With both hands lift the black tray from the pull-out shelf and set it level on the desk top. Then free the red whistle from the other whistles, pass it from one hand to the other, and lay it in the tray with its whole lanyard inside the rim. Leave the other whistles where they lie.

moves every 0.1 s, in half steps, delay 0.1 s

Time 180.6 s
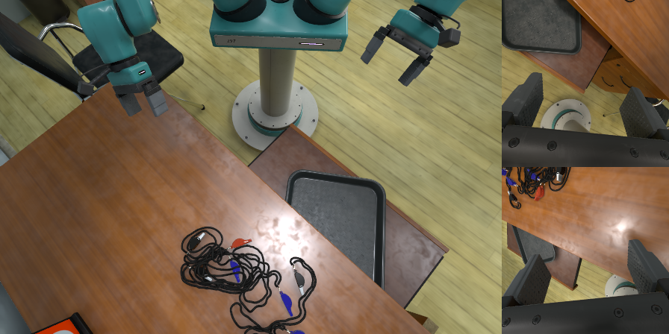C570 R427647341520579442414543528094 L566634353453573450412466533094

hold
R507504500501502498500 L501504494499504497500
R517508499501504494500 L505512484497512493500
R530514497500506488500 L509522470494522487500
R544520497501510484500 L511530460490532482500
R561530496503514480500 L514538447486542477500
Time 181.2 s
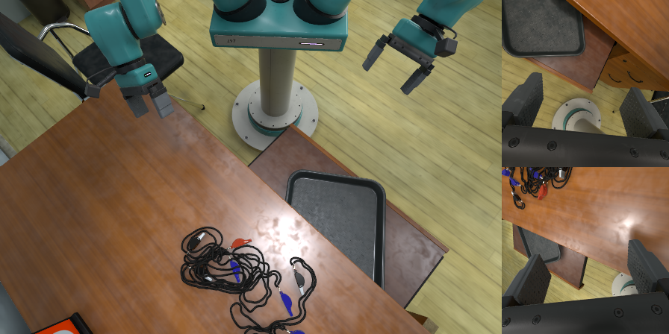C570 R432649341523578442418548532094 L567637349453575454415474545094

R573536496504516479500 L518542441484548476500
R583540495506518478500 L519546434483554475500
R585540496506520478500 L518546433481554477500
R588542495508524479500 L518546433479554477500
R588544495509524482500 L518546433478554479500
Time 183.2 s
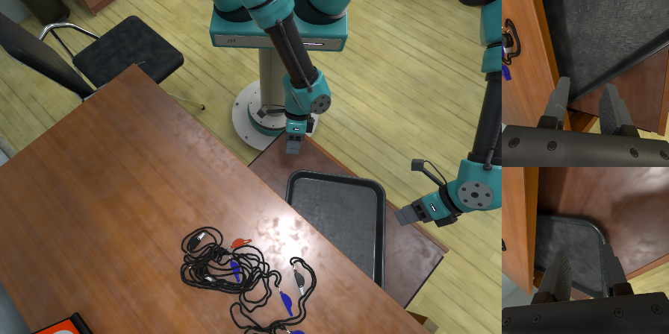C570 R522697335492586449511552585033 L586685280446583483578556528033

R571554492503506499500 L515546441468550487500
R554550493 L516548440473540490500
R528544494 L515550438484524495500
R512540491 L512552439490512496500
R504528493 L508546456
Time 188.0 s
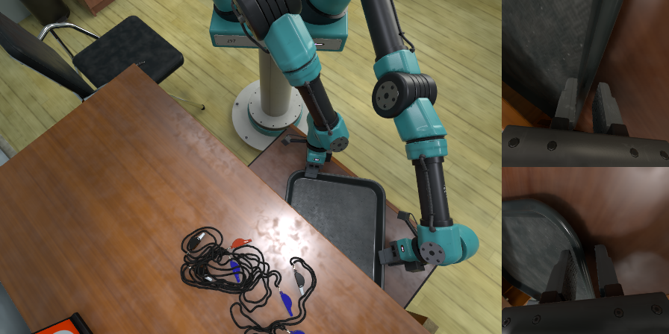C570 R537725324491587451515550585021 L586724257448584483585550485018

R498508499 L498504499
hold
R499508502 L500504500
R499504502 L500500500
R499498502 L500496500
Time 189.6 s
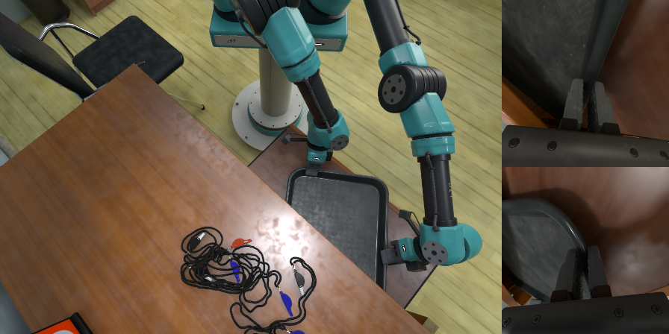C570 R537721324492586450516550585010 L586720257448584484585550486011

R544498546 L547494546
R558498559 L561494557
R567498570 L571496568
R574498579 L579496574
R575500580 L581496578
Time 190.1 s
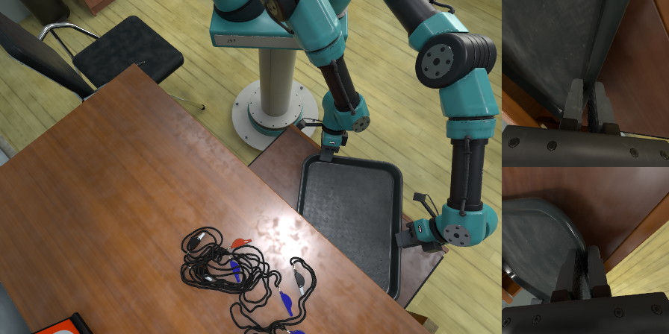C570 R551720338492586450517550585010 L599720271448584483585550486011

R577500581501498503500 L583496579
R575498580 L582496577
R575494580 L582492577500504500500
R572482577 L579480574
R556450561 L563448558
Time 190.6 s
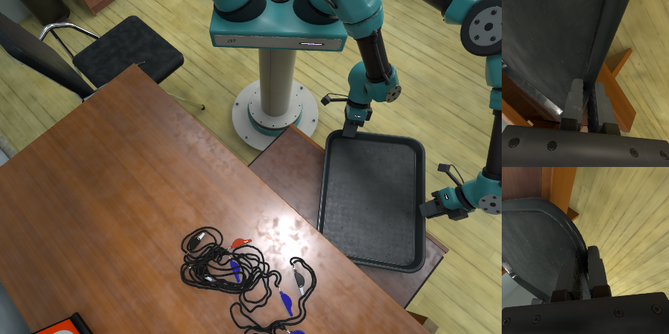C570 R573719359491586450517551585010 L621719293448584483585550486011

R539418540 L544416539
R515398521 L519396519
R494394506 L497392505
R463408498502500501500 L461406495
R434422499 L430420495497506501500
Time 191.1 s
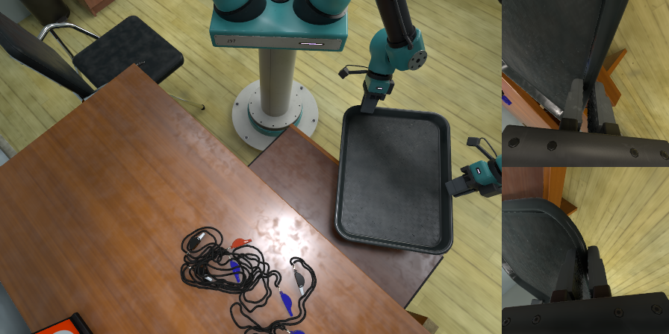C570 R581698369491586450516550585010 L629698302448584483585550486011

R412448497502502501500 L405446493497508501500
R404470499501502503500 L397470492498508499500
R398486498501502503500 L389486493498508499500
R395492499501502503500 L387492493497508501500
R398498498501502503500 L388498494497508501500
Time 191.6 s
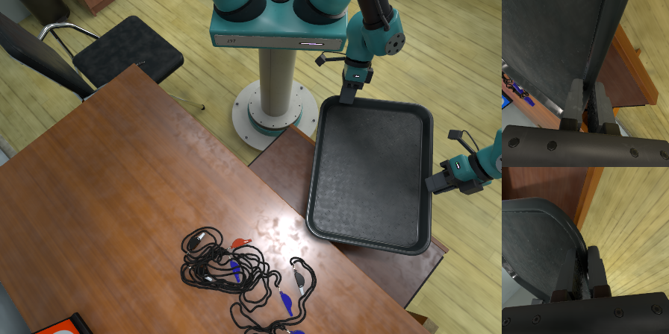C570 R558686369491587451519550584010 L605685301448584484585550484011

R398500498501504503500 L388500494499508502500
R400500499 L390500495499508502500
R398500498501502503500 L387498496499508502500
R396500497500504504500 L385498495497508501500
R398500498 L387500496499510502500
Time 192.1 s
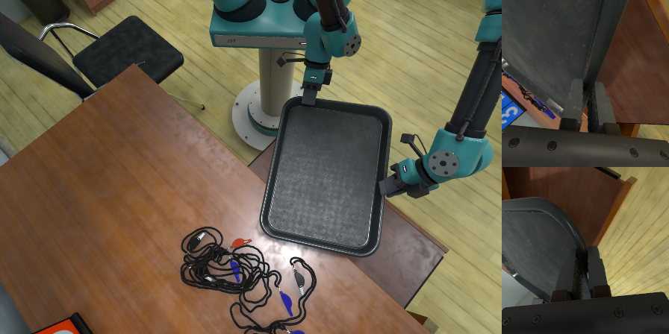C570 R533685369490587451521550584010 L578685299448584486585550482011

R399500496501502503500 L387500496
R396500497501502503500 L385500495500508500500
R399500496501502503500 L385500495499508502500
R399500496501504503500 L387500496499508502500
R399500496 L387498496499508502500
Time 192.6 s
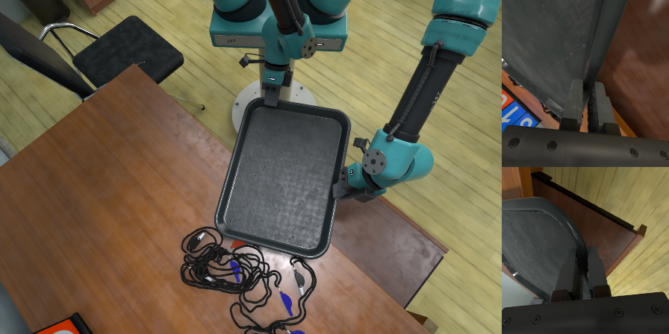C570 R502685369488587451524550583010 L544686297447584488584550479011

R397500495501502503500 L384500497499508502500
R400500495501502503500 L386500498499508502500
R400500495501502503500 L386500498497508501500
R397500495501502503500 L383500498498510499500
R400500495501502503500 L386500498
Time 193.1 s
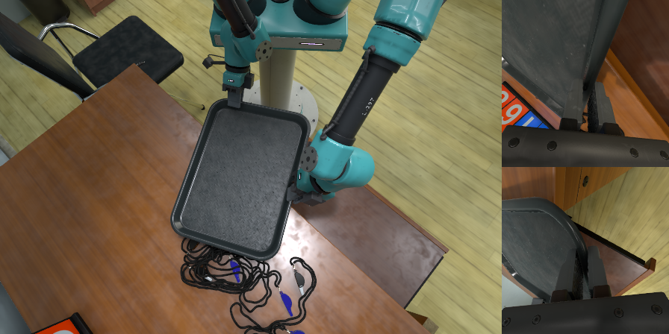C570 R474685369486587452527550582010 L514686296447584489583550476011

R398500493501502503500 L383500498499508502500
R401500493501502503500 L388500499499508502500
R397500492499502502500 L385500499499508502500
R397500492499504502500 L383500498499508502500
R398500491 L383502498499508502500
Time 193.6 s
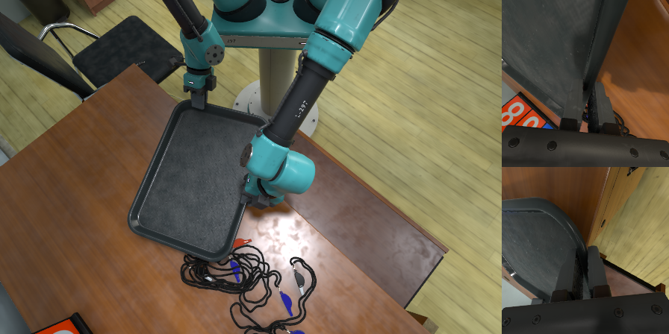C570 R446685369484587453530549582010 L483686294447584491583549473011

R398500491500502504500 L385502499499508502500
R399498492498502503500 L385500499499508502500
R398500491499504502500 L385502499499508502500
R398504491 L385506499499508502500
R402512491499502502500 L390514500497508501500
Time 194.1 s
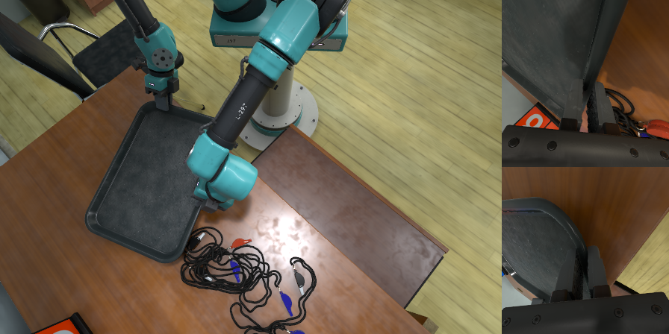C570 R418686368482587453533550580010 L453686292446584493581550470011

R416526491499502502500 L405528502
R437538492 L428540502499506502500
R463542491 L456544503
R482540491499500502500 L476544504
R495534492 L491536504
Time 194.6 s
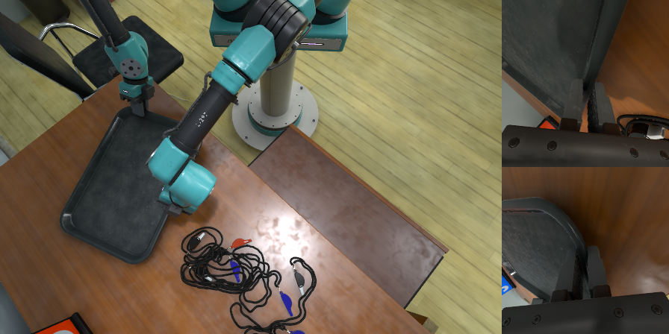C570 R399693368481587454534550580010 L432694291446584494581550468011

R500526493 L497530505
R503516492 L499520506
hold
hold
hold
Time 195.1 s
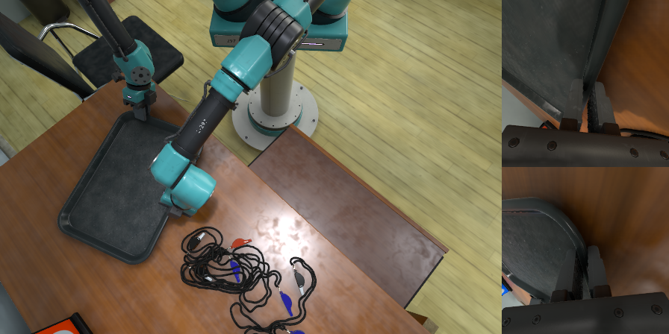C570 R398699368480586453533551580011 L431699291445583493580550467011

R501500494499502497515 L499506506503504499516
R501498494 L500504504
R501496498 L502500501501502498500
R501492503 L506492499
R503484507501500498500 L512482496
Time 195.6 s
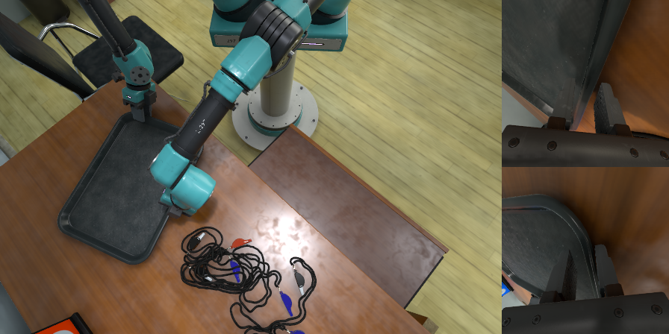C570 R398698368480586453534551579025 L431699292446584495580550466027

R506472513 L519466493502498501500
R511452521497498501500 L522448490504492500500
R513432525494496501500 L525436490511482502500
R513410510486486503500 L519436493520464503500
R515394491477476507500 L513440494528450503505
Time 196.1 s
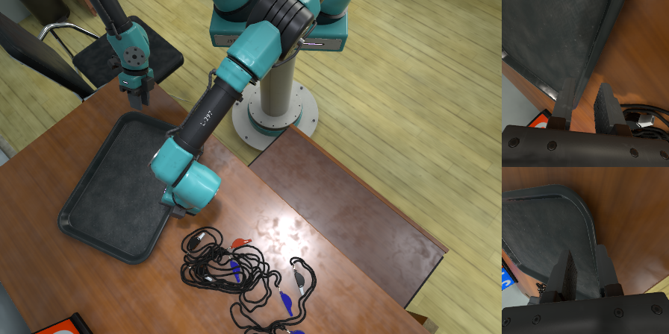C570 R401685372481585450531553579025 L436687290445584494582552478027

R523390470471470505500 L517446492531444503500
R529398452471468505500 L529458483531444503500
R531410451474472505500 L536466480530442505500
R529426457479476503500 L543472477532442506500
R521446466483482504500 L543478477532444506500
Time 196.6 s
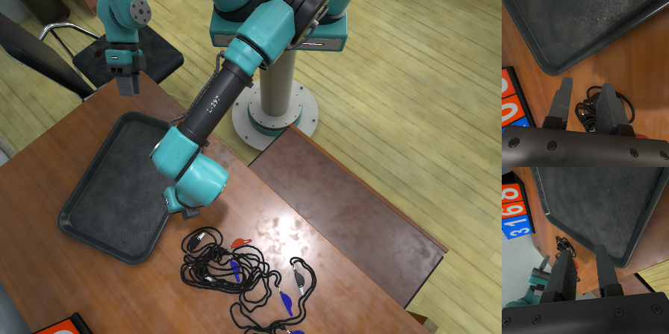C570 R407658363493569428508572568025 L443674286447584490576553537032

R515464476487488502500 L546482475530444505500
R507480488 L546490475530442505500
L546492475529442506500
L546496475531442507500
L546500475531444507500
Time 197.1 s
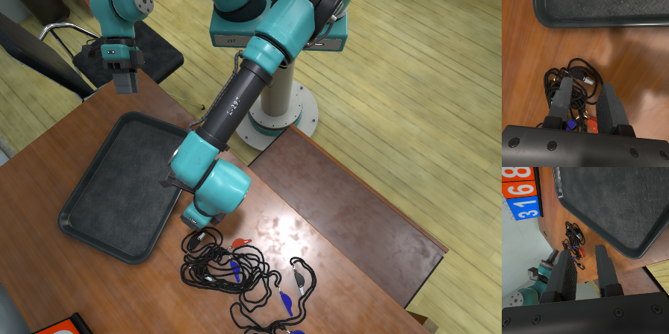C570 R410651359498564423502577564025 L456670279449585486539538584032

L546506475529444506500
L547510473529442506500
L546514475528442508500
L543516477528444508500
L545524476525452506500
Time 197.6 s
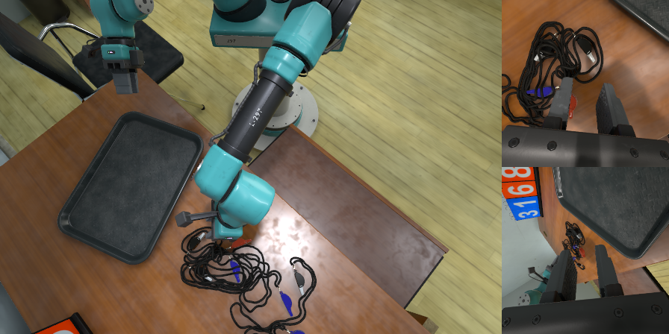C570 R410651359498564423502577564025 L469673272452586483487512598032

L539532479517466503500
L526540485508482503500
L509542494
L501526498
L500508500500500500500
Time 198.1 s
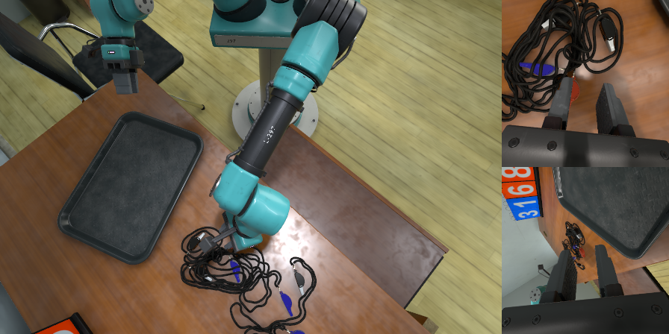C570 R410651359498564423502577564025 L475682268453586482466501594032

hold
hold
L502510497
L504524493
L505540489503498499500
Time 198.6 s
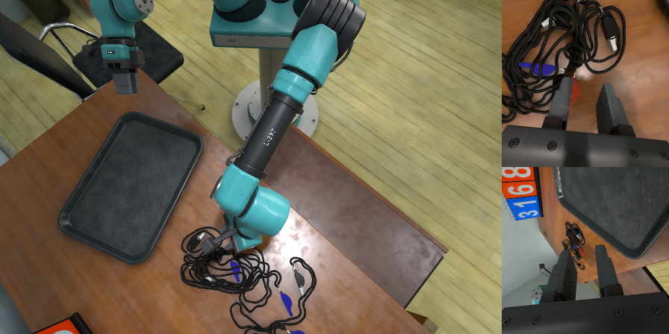C570 R410651359498564423502577564025 L476684268453586482466501594032

L504548486
L504548490500498500500
L500538496
L499528497
L501524498
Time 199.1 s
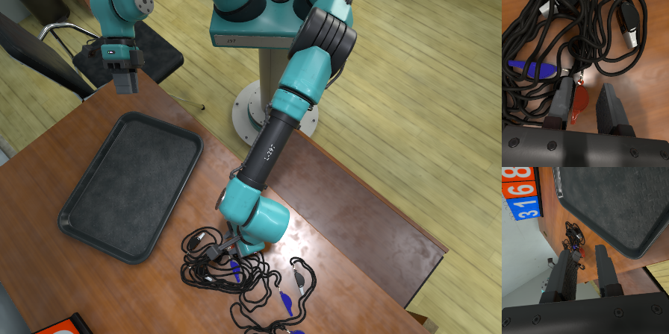C570 R410651359498564423502577564025 L476696266453587482464500593032

L502514501
hold
hold
L500500500500500500469
hold
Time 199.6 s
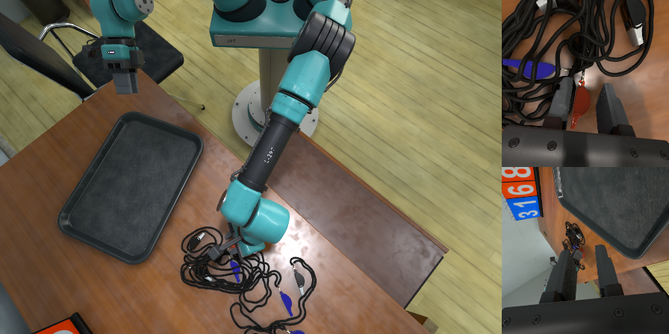C570 R410651359498564423502577564025 L477698266453587482464500593030

hold
hold
hold
L500500500503500495500
L500498500505500489500
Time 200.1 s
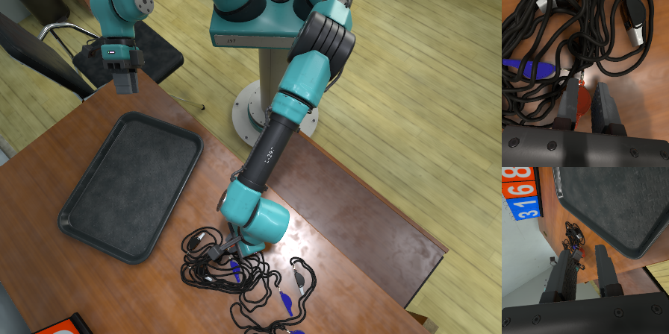C570 R410651359498564423502577564025 L477698266454587482464500593019

L500498500507500481500
L500496500510500473500
L503496502512500470500
L510494504512498470500
L521496508511498471500
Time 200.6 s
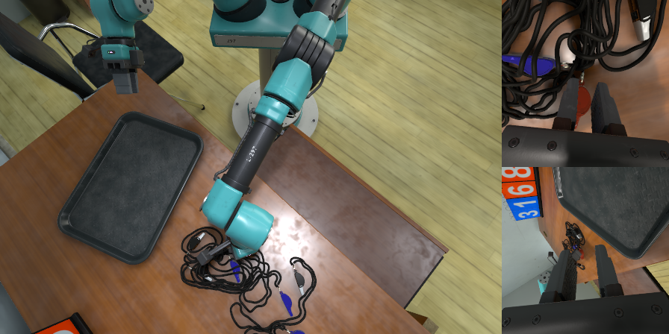C570 R410651359498564423502577564025 L477697266474596490465500594019

L528496512509500475500
L526496511507500481500
L518500509506500487500
L510500504503500492500
hold
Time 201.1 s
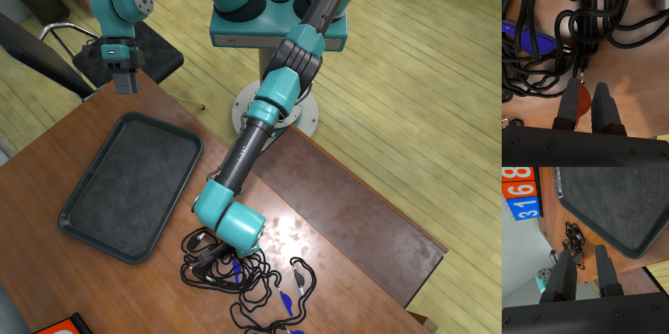C570 R410651359498564423502577564025 L483696268492600497464500593019

hold
hold
R503496499499498502500 L503488507504500505500
R505490496497496501500 L504474512510498511500
R508484495496496500500 L508460517512496515500
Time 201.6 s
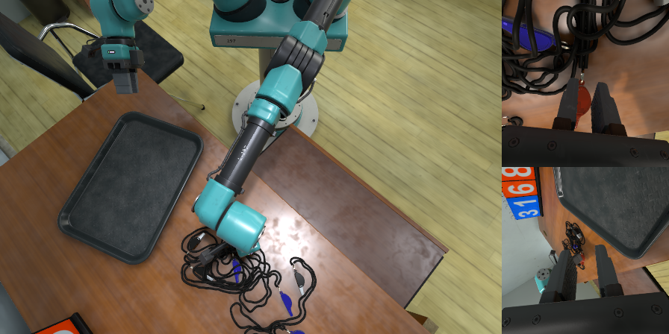C570 R410651358498563423501577563025 L484694269490599499464497593019

R509482494496496500500 L507462523516496517500
R514474492494496501500 L511456528514494518500
R515470491493494503500 L509462534517494518500
R518466490492494502500 L512460538517492518500
R519462488490492501500 L511462542519492519500
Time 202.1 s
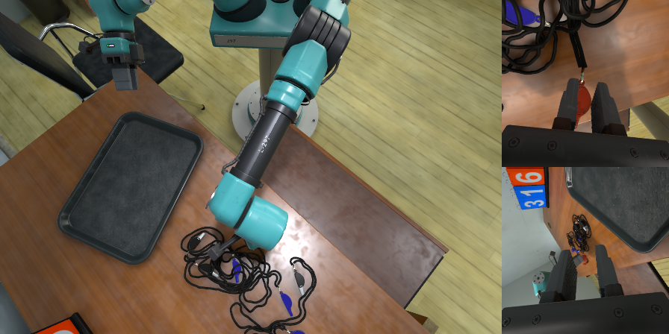C570 R413644356501559419497581559025 L486684276474596512461479589019

R525454487490490501500 L514460546518490520500
R526452485489490503500 L512462550520488522500
R527450484487492502500 L513458551520486522500
R524450484487490502500 L513456551520486522500
R527448484489490503500 L515450552520484524500
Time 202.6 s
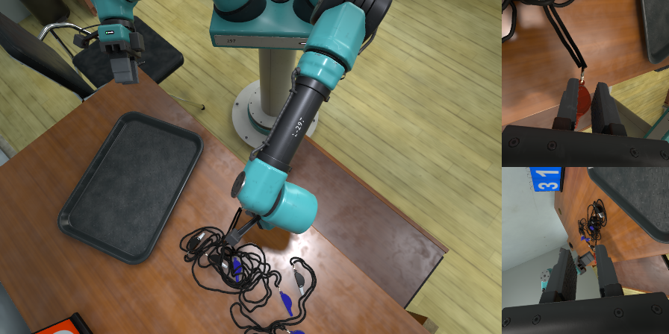C570 R419633353506552415492586551025 L489674288457587522458459581019

R527450484489490503500 L511446547517482525500
R528450485487490502500 L511440542517480525500
R527450484487490502500 L509438539516478524500
R528450482487490502500 L509434534515476526500
R528450482490490501500 L506430532515478526500
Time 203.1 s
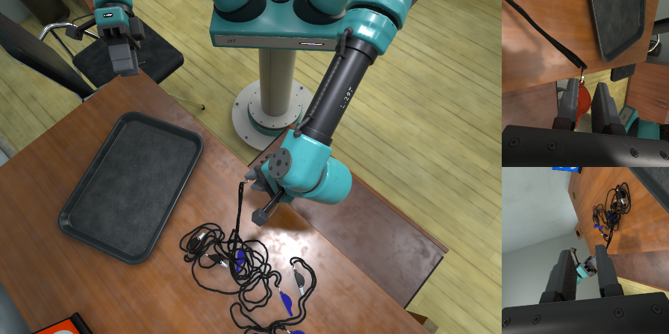C570 R427618348515541410486591539025 L492657302432569524456435562019

R528452482490492501500 L506430528515478526500
R528450482487492502500 L508428526513476525500
R527454479487490502500 L508430521511476523500
R528454477489490503500 L506428520510476525500
R528454477490490501500 L505426519512476526500
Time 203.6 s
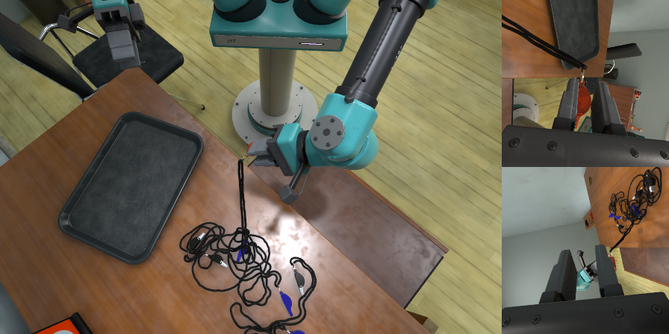C570 R435605343522532408481594528025 L494638309414549513461419544019

R530454478490490501500 L504424517513476525500
R529454476490492501500 L500424514511476523500
R530456474490492501500 L497424512510478525500
R530458474490492501500 L492424509510478525500
R529458473492492502500 L487422506510478525500
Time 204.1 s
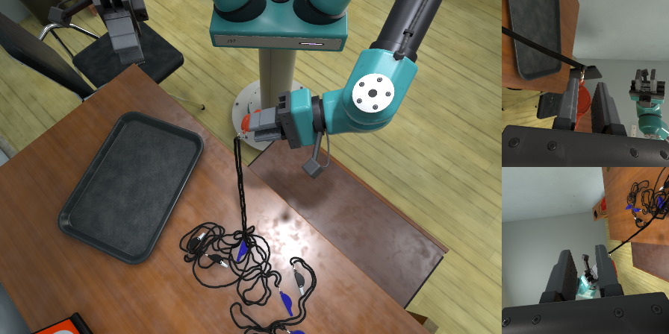C570 R443592336529524407478596518025 L494617313404527496473408527019

R529458473492492502500 L480420502509480527500
R529460473492492502500 L473420495511480528500
R527462475490492501500 L457418485512480531500
R525466478492492502500 L444416480512478533500
R520472479494494501500 L432422470517478534500
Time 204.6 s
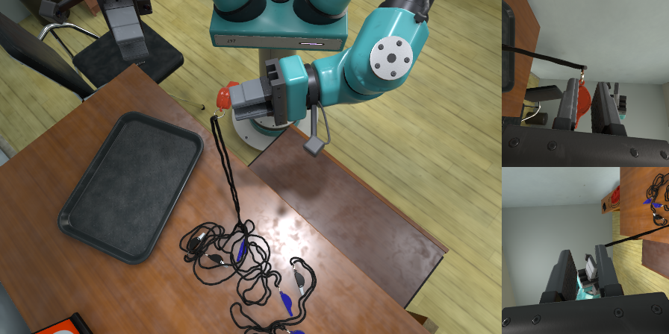C570 R450581329536517408476597509025 L485595311402503479494401514019

R518474483494496501500 L426426464518480535500
R516480486494496501500 L431438464518484532500
R514482490496496500500 L441448470515486528500
R508486491 L457464478511490521500
R507490493497498501500 L469474486508492514500
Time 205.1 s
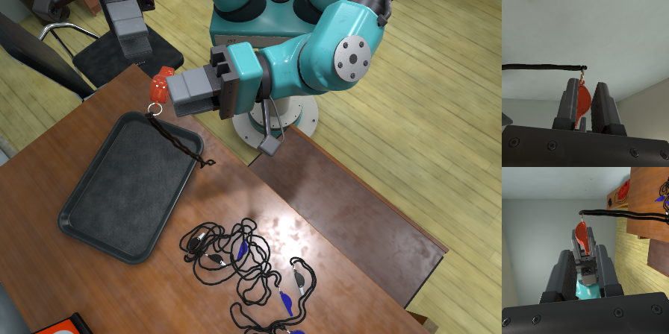C570 R455575325539514409474597504025 L468578302410481462521402499019

L486488492505496508500
L495496497
hold
hold
hold
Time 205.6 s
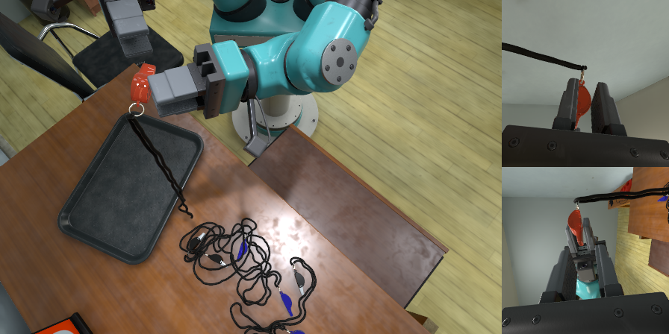C570 R456574324540513409474597502025 L465575301412478459526403497019

hold
hold
hold
hold
hold
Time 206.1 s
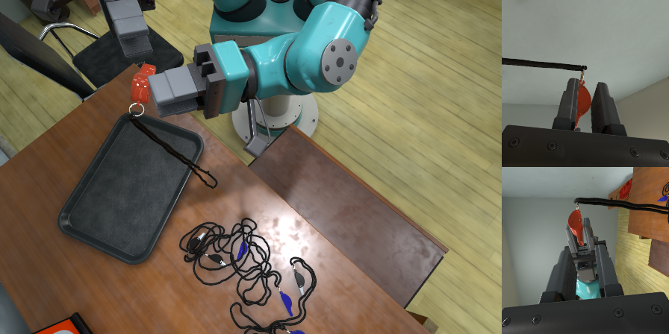C570 R455574324540513409474597502025 L465576301411478459525403497019

hold
hold
hold
hold
hold
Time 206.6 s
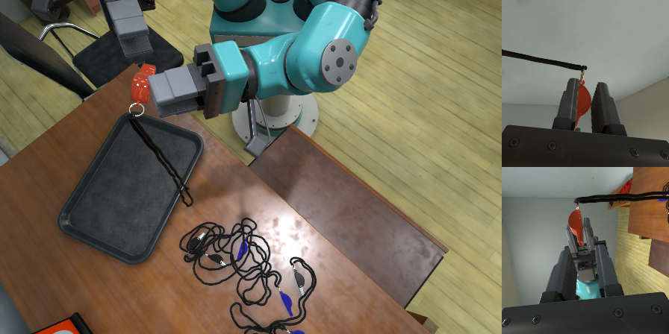C570 R455574324540513409474597502025 L465576301411478459525403497019

hold
hold
hold
hold
hold
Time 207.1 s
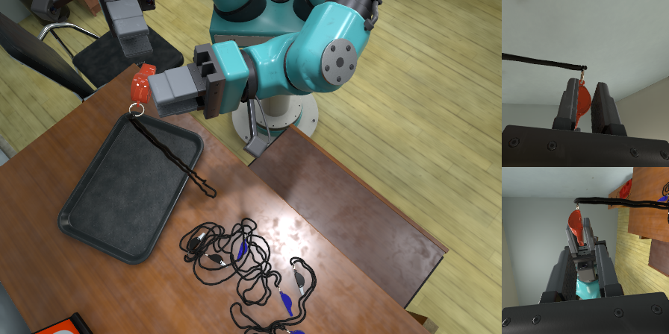C570 R455574324540513409474597502025 L465576301411478459525403497019

hold
hold
hold
hold
hold
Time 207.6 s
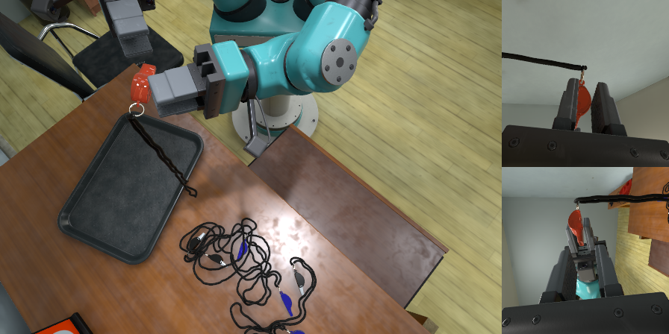C570 R455574324540513409474597502025 L465576301411478459525403497019

R504498490
R508496476
R513494463
R515494457
R514498462
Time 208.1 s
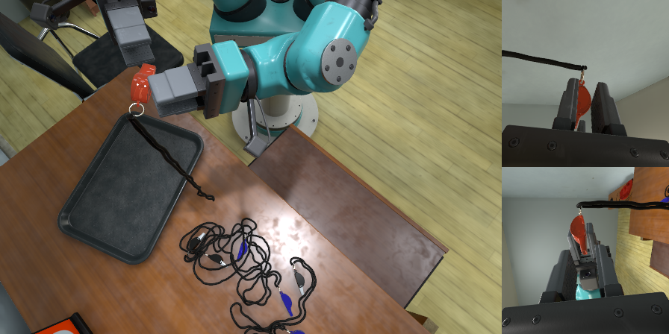C570 R457573318540513409474597503025 L465576301411478459525403497019

R513502468
R510502476
R508502479
R505502489
hold
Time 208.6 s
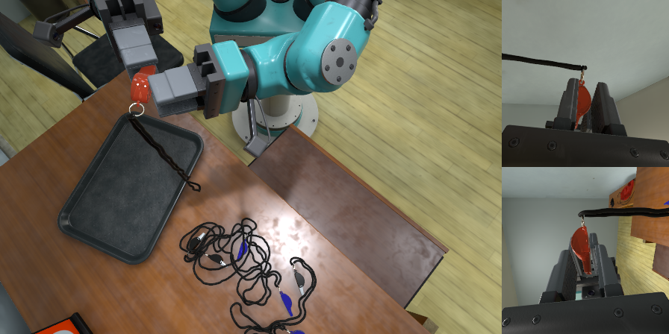C570 R460574311540513409474597502025 L465576301411478459525403497019

hold
R500500500500500500474
hold
hold
hold
